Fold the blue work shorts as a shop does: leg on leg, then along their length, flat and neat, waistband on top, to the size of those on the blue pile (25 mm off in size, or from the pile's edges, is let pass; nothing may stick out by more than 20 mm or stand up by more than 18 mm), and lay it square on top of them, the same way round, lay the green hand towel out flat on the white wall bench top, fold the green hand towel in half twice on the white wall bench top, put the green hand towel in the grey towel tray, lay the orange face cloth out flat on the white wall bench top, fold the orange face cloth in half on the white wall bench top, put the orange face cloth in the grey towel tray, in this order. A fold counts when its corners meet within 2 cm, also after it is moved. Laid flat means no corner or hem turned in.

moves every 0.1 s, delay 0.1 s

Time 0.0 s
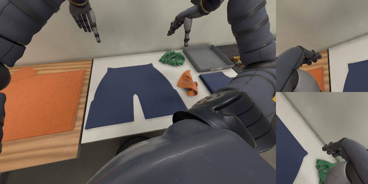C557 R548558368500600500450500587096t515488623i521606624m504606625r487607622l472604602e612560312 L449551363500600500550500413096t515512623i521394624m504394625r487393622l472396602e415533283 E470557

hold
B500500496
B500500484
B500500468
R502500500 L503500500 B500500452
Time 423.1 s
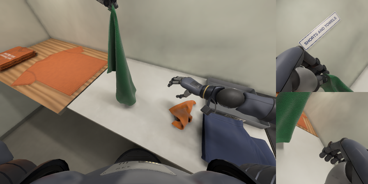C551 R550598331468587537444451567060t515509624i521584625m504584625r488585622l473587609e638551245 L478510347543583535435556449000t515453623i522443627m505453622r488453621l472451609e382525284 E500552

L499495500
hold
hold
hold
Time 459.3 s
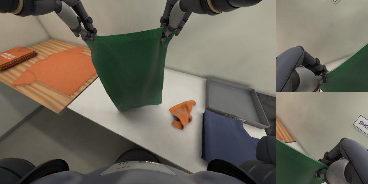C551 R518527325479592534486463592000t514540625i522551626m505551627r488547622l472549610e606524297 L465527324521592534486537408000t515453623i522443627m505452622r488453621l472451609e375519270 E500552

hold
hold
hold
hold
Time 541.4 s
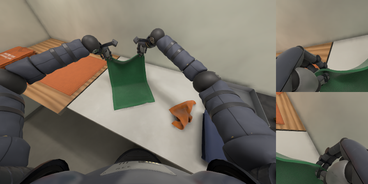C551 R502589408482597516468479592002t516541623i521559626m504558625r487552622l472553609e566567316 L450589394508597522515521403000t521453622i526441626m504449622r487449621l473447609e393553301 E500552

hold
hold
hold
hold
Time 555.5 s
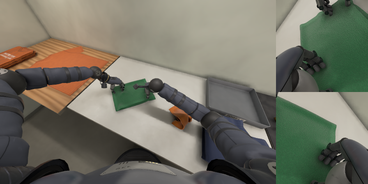C551 R516636354497600495491505600044t515517624i522576625m504576626r488578622l472580609e588604290 L462636360499600495414496449045t515483624i522423625m505422626r487422622l472420609e392550301 E500552

R502501518500485500500 L502502489500485501500e498488498
R502501519500484500500 L503501488499484500500m499501500e498492498
R501501521500483500500 L504501487499483500500e495499496
R500501522500482501500 L506501486499482500500
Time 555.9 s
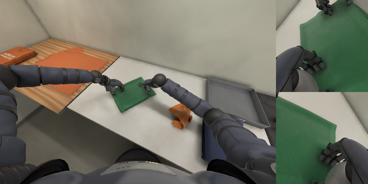C551 R517636362499600495469505595045t515517624i521576625m504576625r488578622l472580609e589599294 L463635355499600494428495431045t515483624i521423625m504423626r487422622l472420609e391546299 E500552

R498501522500481501500i499501500m500502500 L507502487500481500500
R497500523500480500500 L509502487500480500500
R496501523500480500500m500502501 L510501488500480501500
R494501522500481500500 L511501489500480501500
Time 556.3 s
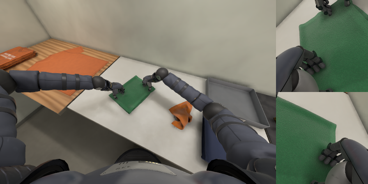C551 R516636372500600494443505582045t515517624i521577625m504577625r488578622l472580609e586595299 L467636349501600494450496413045t515483624i521423625m504423626r487422622l472420609e389552298 E500552

R493501520500481500500 L512501489500480500500m500500499
R492501519500481500500 L513501490500481500500
R492501518500482500500 L513501491500482500500i501501501e515509511
R491501517500483500500 L513501493499483500500m501500500e517507512
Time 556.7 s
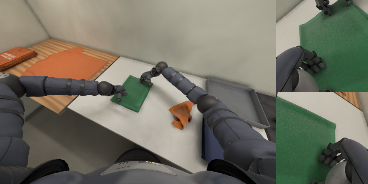C551 R513636380501600494422505563045t515517624i520577625m504577625r488578622l472580609e577590306 L472636345503600495477496403045t515483624i521423625m504423625r487422622l472420609e393557301 E500552

R491501515501484500500 L513500494499484500500e518507512
R491501513501486500500i501501500 L513501494499485501500
R492501510500488499500i501501501m500502500 L511501495500487501500
R493501509500489499500 L510501497500489500500i500500499m500501501
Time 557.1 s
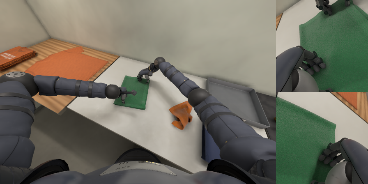C551 R509635386502600495410504544045t515517624i521577625m504577626r488578622l472580609e565584311 L477635342504600496500496400045t515483624i521424626m505423625r487422622l472420609e400560306 E500552

R494501507500491500500 L508501498499491500500
R495501505500493500500i500501500 L507501498499493500500
R497501504500495500500 L505501498500495500500
R498501502500497500500 L503501499
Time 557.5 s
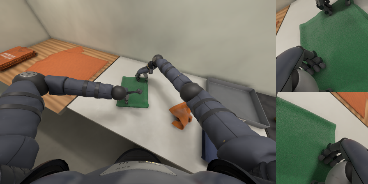C551 R507635389503600495405504532046t515517624i521577626m504577625r488578622l472580609e557579313 L480635341504600496512496401044t515483624i521424625m504424625r487422622l472420609e405562308 E500552

R499501501 Li499500500m499500500
Rm500501500 L500501501499500500500
Lm499499500
hold
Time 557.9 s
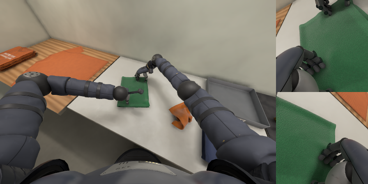C551 R507635389503600495405504530046t515517624i521577626m504577625r488578622l472580609e556579314 L481635341504600496514495401044t515483624i521424625m504424625r487422622l472420609e405562308 E500552

R500499501t500499500i500502499r500501500l500501500 L500499500t500501500i500498500m500498500r500499500l500499500
R500490501500501499500 L500490500
R500481501500503500500m499502500 L499481502500501500500i500498500m500497500e497487500
R501483501500508501500m500501500r500501500 L498482506500503499500t500501500m500499500r500499500e496485499
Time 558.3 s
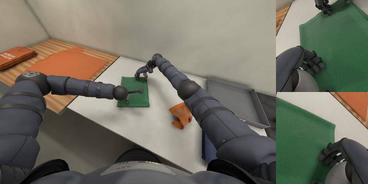C551 R507633389503600495405505531047t515516624i521579625m504578625r488578622l472580609e558578314 L481633340504600496514495401047t515484624i521422625m504422625r487422622l472420609e404559308 E500552

R501490501499512501500t500499500l500501500 L497489511500504499500t500501500e493492497
R502494502498514501500 L494494518500504499500e492495496
R501494504499514501500t500499500r500501500 L492495524500505498500t500501500r500499500l500499500e493495496
R501495505499513501500t500499500 L491495528500505498500e492493496
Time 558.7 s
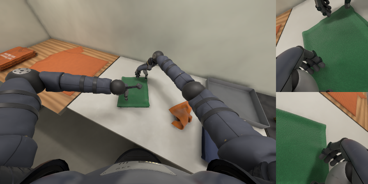C551 R507628390501600493412504548049t515515624i521579625m504579625r487579622l472581609e563580313 L479628347506600496508495400048t515485624i521421625m504421625r487421622l472419609e401556306 E500552

R502495504499512501500t500499500r500501500l500501500 L491494529500504498500t500501500i500499500m500499500
R503494505499512501500 L492495530500504499500
R502496505499512501500t500499500m500501500r500501500 L492496530500504499500t500501500r500499500l501499500
R502496505499512501500 L493496531500504498500
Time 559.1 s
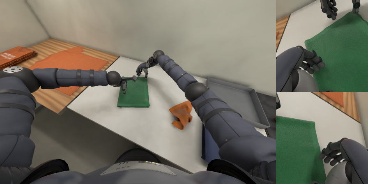C551 R508626392498600492422503563050t515515624i521579625m504579625r487580622l472582609e565580312 L475626359507600494501494400050t515485624i521421625m504420625r487421622l472419609e400555306 E500552

R502497504499512501500t500499500i500501500l500501500 L493496531500504498500t500501500i500499500
R502497504499513501500 L495497529500504499500e505498503
R502498505499513501500t500499500m500501500r500501500 L496498528501504499500m500499500r500499500l500499500e508497505
R502500505499513501500e504498500 L498500529501504498500
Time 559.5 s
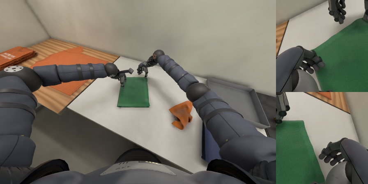C551 R509625394495599491436503576051t515514624i521580625m504580625r487580622l472583609e567581312 L473625372509599493494494400051t514486624i521420625m504420625r487420622l473418609e402554307 E500552

R502502505499513501500 L500502530500504498500
R502503505499512501500 L501504530500504498500
R502506504499512501500t500499500i500501500 L501506530500504499500t501501500
R502508504499512501500 L501508530501504499500
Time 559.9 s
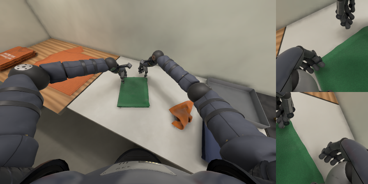C551 R509626396491599491451504587052t515513624i521580625m504581625r487581622l472583609e568581312 L473626385512599493488494401051t515486624i521420625m504419625r487419622l473417609e409557310 E500552

R502509504499512501500l500501500 L501509529501505498500i500499500r500499500
R502509504499513501500 L500510525500505498500t500501500
R501510503499513501500 L500511520500504499500
R501514501499511500500 L501515512501503499500
